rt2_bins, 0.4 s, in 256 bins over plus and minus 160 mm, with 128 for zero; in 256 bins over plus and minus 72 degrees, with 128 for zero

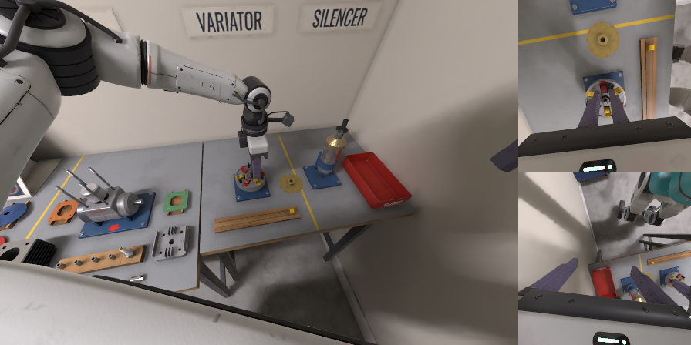R 372 -347 1173, 0 0 -100, 0 100 0, 128. L 517 101 900, 1 0 -100, -93 -37 0, 22. Base. Head 11 49. Camera 146 15 1336, 64 13 -76, 20 -98 0

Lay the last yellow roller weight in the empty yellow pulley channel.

0 128 128 128 128 128 128 0 128 128 132 128 128 128 223 128 128 128 128 128
